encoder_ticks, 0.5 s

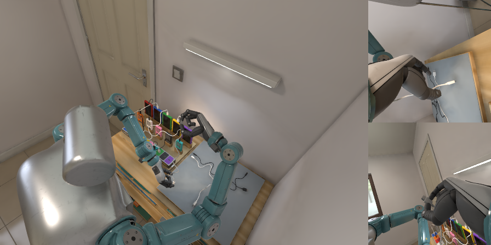R joints 66 13 -16 97 112 -74 28, 410 -16 1319, -63 73 -27, 58 67 46, 4, tips 18 33 106, 18 58 108, 7 45 63. L joints 88 34 -117 121 15 -20 0, 393 -19 896, 63 -34 -70, 48 88 1, 32, tips 15 -14 125, 15 -79 125, 6 -44 74. Torso joints 318. Base. Camera 66 -395 1843, 49 50 -71, 77 -63 9
2794,2202,1864,3152,3317,1206,2363,4,18,33,106,18,58,108,7,45,63,3044,2432,716,3423,2213,1817,2049,32,15,-14,125,15,-79,125,6,-44,74,318,0,0,2048

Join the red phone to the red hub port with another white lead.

2787,2202,1864,3155,3317,1205,2357,0,16,41,101,20,48,102,7,45,63,3142,2365,638,3371,2335,1894,2064,32,15,-15,125,16,-79,125,6,-44,75,318,0,0,2048
